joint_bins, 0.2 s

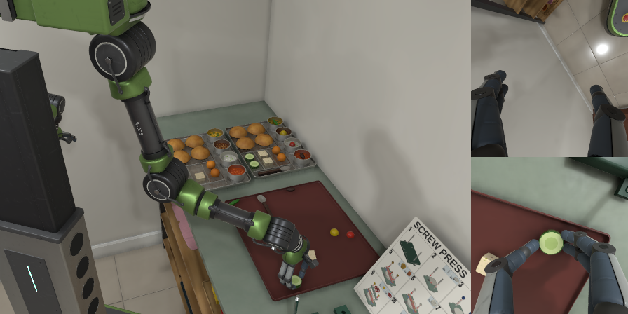R joints 92 7 73 37 -57 103, 108 -698 876, -8 -12 -99, -85 53 0, 35, tips 0 -25 145, 12 26 147, -12 28 146. L joints 9 -9 101 -10 -108 -14, 414 293 927, 37 7 -93, -93 11 -36, 126, tips 0 75 145, 12 -74 147, -12 -74 147. Torso joints 823. Base. Camera -820 -727 2002, 78 20 -59, 26 -96 3

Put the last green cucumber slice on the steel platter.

125 121 151 122 113 137 40 128 128 128 128 128 128 128 128 128 128 128 128 128 128 128 255 128 128 128 128 128 128 128 128 128 128 128 128 128
